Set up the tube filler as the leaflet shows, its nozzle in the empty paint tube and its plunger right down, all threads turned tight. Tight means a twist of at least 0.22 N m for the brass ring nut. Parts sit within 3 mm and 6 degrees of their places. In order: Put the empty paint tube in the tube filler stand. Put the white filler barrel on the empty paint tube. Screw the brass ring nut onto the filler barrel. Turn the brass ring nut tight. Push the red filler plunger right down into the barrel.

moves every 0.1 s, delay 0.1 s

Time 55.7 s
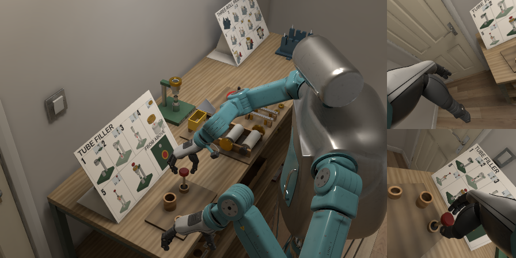C540 R497783533500600499400500506045t515517624i521577625m504578625e553753596 L501741424500600500600500491096t515512623i521394624m504394625e568737383

Rt500498500m500501500
Rm500501500
Rt500503500i500497500m500496499
Rt500505500i500496500m500495500
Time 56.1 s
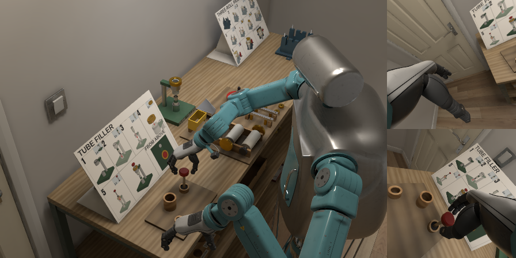C540 R497783533500600499400500506046t515516624i521577625m504578625e553754596 L501741424500600500600500491096t515512623i521394624m504394625e568737383

Ri500496500m500495500
Rt500504500i500496500m500495500
Rt500504500i500496500m500495500
Ri500496500m500495500
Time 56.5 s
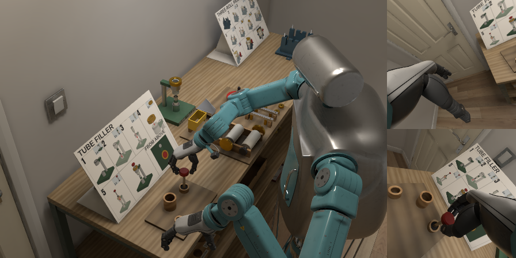C540 R497783533500600499400500506034t515522624i521572625m504571625e553754596 L501741424500600500600500491096t515512623i521394624m504394625e568737383

Rt500501500i500496500m500495500
Rt500503500i500499500m500499500
Rt501510498i500496499m500499499
Rt501516496i500493498m500497498
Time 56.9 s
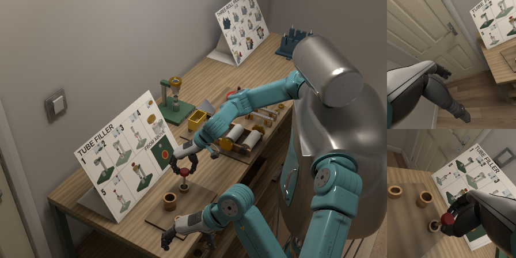C540 R497783533500600499400500506032t515522625i521569625m504568626e553754596 L501741424500600500600500491096t515512623i521394624m504394625e568737383

R500498500t501515496i500492498m500495498
R500489500t501515497i499490498m500493498
R500478500
R499468505e490484503
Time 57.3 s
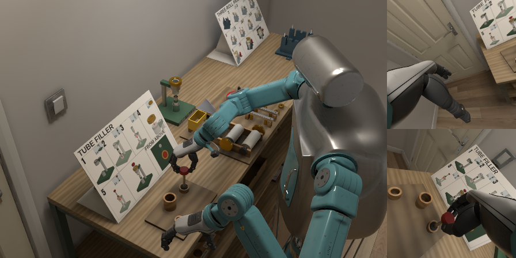C540 R497780533500600499400500506029t516525624i521569625m504568625e552753596 L501741424500600500600500491096t515512623i521394624m504394625e568737383

R497461512
R495462526
R493467537
R492470544
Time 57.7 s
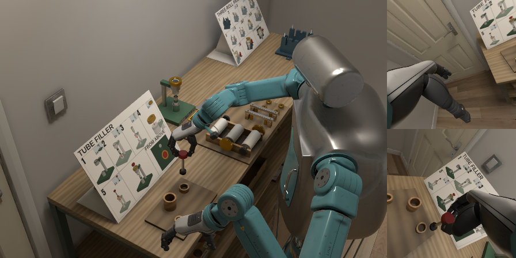C540 R496765541500600499400500506029t516525624i521569625m504568625e549746600 L501741424500600500600500491096t515512623i521394624m504394625e568737383

R492472545
R492472545
R492472545
R492473546e513480526
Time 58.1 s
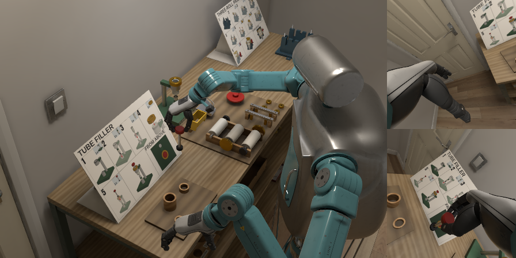C540 R493753560500600499400500506029t516525624i521569625m504568625e553739611 L501741424500600500600500491096t515512623i521394624m504394625e568737383

R492474547501499500500t500515496
R493476548500498500500
R493479548500497500500
R494481549500497500500
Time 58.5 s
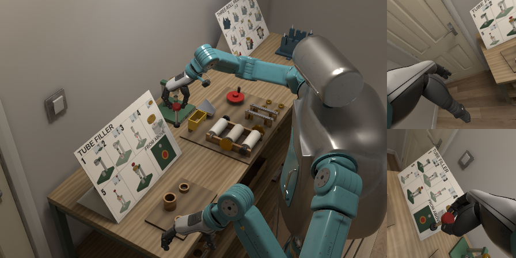C540 R490742580500600499400500504029t516525624i521569625m504568625e559731622 L501741424500600500600500491096t515512623i521394624m504394625e568737383

R495483550500496500500
R495485552501495500500
R496488552501494500500
R497491552500493500500
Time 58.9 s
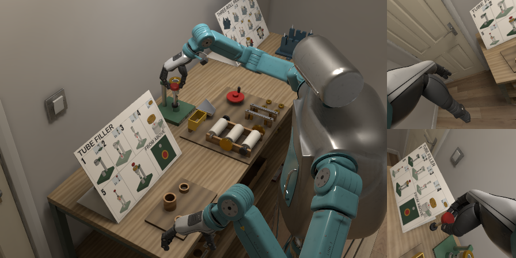C540 R488735602500600500400500497029t515525624i521569625m504568625e566726629 L501741424500600500600500491096t515512623i521394624m504394625e568737383

R498494553500492500500
R499497554500491501500
R499499553501491501500
R499499553501491500500
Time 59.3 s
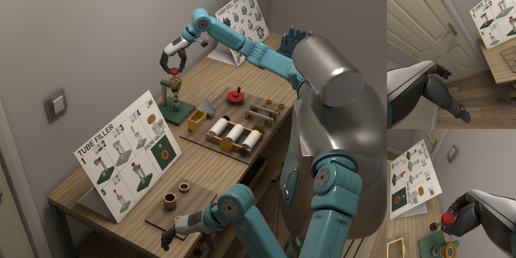C540 R487733625500600499401500485029t515525624i521569625m504568625e571723632 L501741424500600500600500491096t515512623i521394624m504394625e568737383

R499499552501491500500
R499501546501491500500
R500503539501492500500
R500507527501493500500t499515496
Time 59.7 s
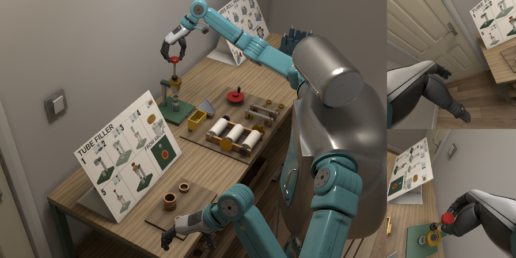C540 R487733646500600499404500472029t515525624i521569625m504568625e568718632 L501741424500600500600500491096t515512623i521394624m504394625e568737383

R500510517501495500500
R500509509501497500500
R499505503
hold
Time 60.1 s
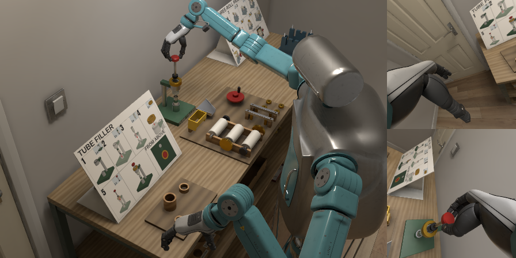C540 R487737652500600499406500465029t514525624i521569625m504568625e565714630 L501741424500600500600500491096t515512623i521394624m504394625e568737383

hold
hold
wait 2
R502504500
R503509499
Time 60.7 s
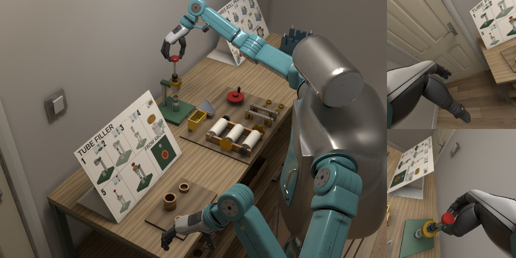C540 R487737652500600500406500465029t514525624i521569625m504568625e565714630 L501741424500600500600500491096t515512623i521394624m504394625e568737383

R502511499
R501510499
R500513500
R500517500
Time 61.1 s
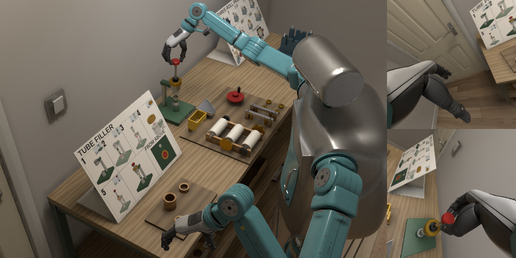C540 R488741652500600500406500466029t514525624i521569625m504568625e567718631 L501741424500600500600500491096t515512623i521394624m504394625e568737383

R500521501
R499524501
R499524501
R500521500
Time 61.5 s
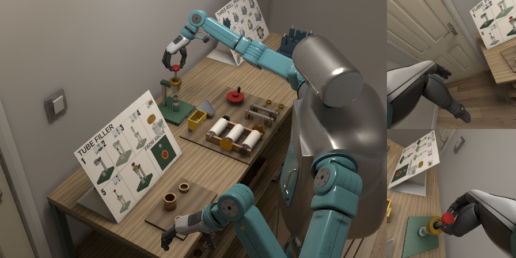C540 R488750652500600500406500466029t514525624i521569625m504568625e568722631 L501741424500600500600500491096t515512623i521394624m504394625e568737383

R500515500500499500500
R500508500
R500503500
hold
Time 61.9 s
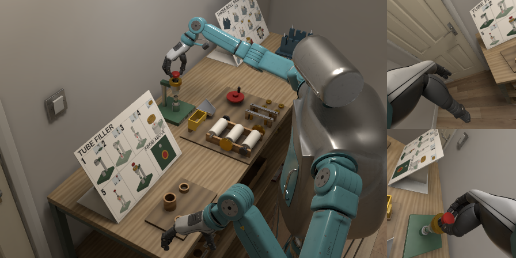C540 R487756652500600500406500465029t514525624i521569625m504568625e569725631 L501741424500600500600500491096t515512623i521394624m504394625e568737383

hold
Rt501511498i500493499m501496499
Rt500504499i500498499m500499499
R500500500t500499500i500501500m500501500
R500499500t500499500i500501500m500501500
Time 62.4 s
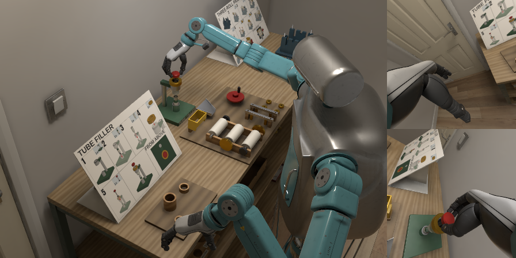C540 R488756652500600500406500465030t514524624i521569625m504569625e569725631 L501741424500600500600500491096t515512623i521394624m504394625e568737383

R499497500t500498500i500502500m500502500
R500495500t500498500i500502500m500502500
R500489500t500495500i500505500m500506500
R502482499t501491500i500509500m500510500
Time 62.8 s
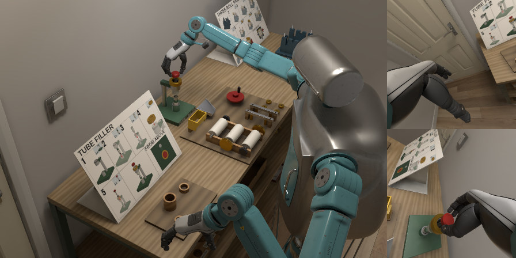C540 R488755652500600500406500465035t514521624i521572625m504571625e569724631 L501741424500600500600500491096t515512623i521394624m504394625e568737383

R507473492t501493500m500508500e507491507
R513466486
R518469480
R521477477
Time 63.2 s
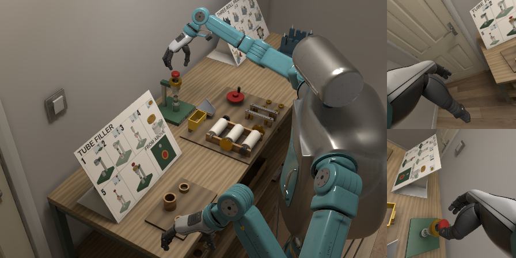C540 R491743648500600500406500465051t515514624i521580625m504580625e572721633 L501741424500600500600500491096t515512623i521394624m504394625e568737383

R518485480
R514489485
R509492490
R505496494
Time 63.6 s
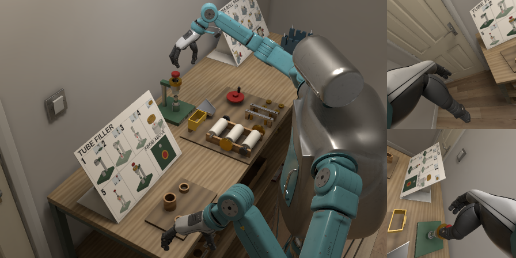C540 R498736641500600500406500465052t515514624i521580625m504580625e580721637 L501741424500600500600500491096t515512623i521394624m504394625e568737383

R502499497
R501499499
hold
hold
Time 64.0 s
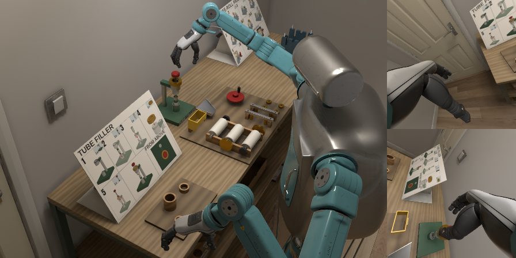C540 R499735639500600500406500465052t515514624i521580625m504580625e581721637 L501741424500600500600500491096t515512623i521394624m504394625e568737383

hold
hold
hold
hold
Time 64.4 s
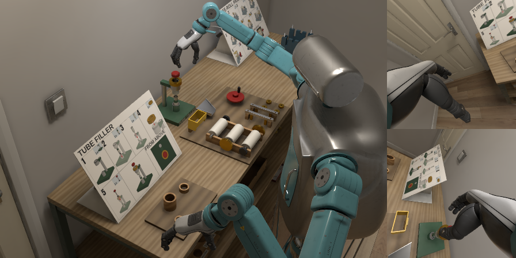C540 R499735639500600500406500465052t515514624i521580625m504580625e581721637 L501741424500600500600500491096t515512623i521394624m504394625e568737383

hold
hold
hold
hold
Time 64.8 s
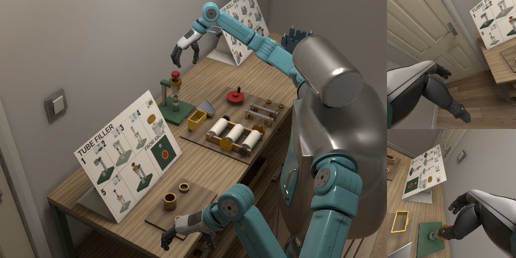C540 R499735639500600500406500465052t515514624i521580625m504580625e581721637 L501741424500600500600500491096t515512623i521394624m504394625e568737383

done
